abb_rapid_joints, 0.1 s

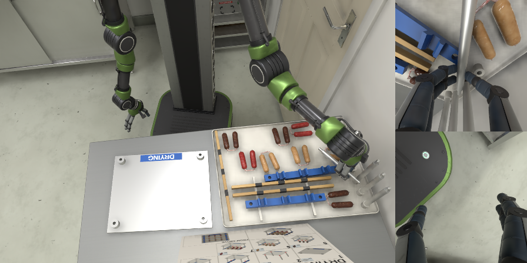R joints 38 -4 28 -1 -54 -1, 146 -272 413, 14 -10 -99, 81 -57 17, 126, tips 0 -75 146, 12 74 147, -12 74 147. L joints 41 30 66 -41 -89 -82, 493 673 824, 15 15 -98, -72 70 0, 11, tips 0 14 145, 12 -13 147, -12 -14 147. Torso joints 607. Base. Camera 957 282 1820, -48 -13 -87, -16 99 -6
T_ROB_R: MoveAbsJ [37.6,-4.1,28.0,-1.4,-54.0,-1.5], vmax, fine, tool0;
T_ROB_R: g_MoveTo 126.1;
T_ROB_R: Set_thumb [0.0,-74.9,145.6];
T_ROB_R: Set_index [11.5,73.7,146.7];
T_ROB_R: Set_middle [-11.5,73.7,146.7];
T_ROB_L: MoveAbsJ [40.5,30.1,66.2,-41.1,-88.7,-82.2], vmax, fine, tool0;
T_ROB_L: g_MoveTo 10.7;
T_ROB_L: Set_thumb [0.0,14.1,145.3];
T_ROB_L: Set_index [11.5,-13.3,147.2];
T_ROB_L: Set_middle [-11.5,-14.1,146.7];
Set_torso [607.2];
Set_base [0.0,0.0,0.0];

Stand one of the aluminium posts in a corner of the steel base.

T_ROB_R: MoveAbsJ [37.7,-4.0,27.8,-1.4,-53.9,-1.5], vmax, fine, tool0;
T_ROB_R: Set_thumb [0.0,-74.8,145.6];
T_ROB_R: Set_index [11.5,73.6,146.8];
T_ROB_R: Set_middle [-11.5,73.6,146.8];
T_ROB_L: MoveAbsJ [38.0,32.1,70.0,-41.5,-97.5,-83.7], vmax, fine, tool0;
T_ROB_L: g_MoveTo 0.0;
T_ROB_L: Set_thumb [0.0,4.3,141.5];
T_ROB_L: Set_index [11.5,-5.2,144.2];
T_ROB_L: Set_middle [-11.5,-5.6,143.7];
Set_base [0.1,0.1,0.0];
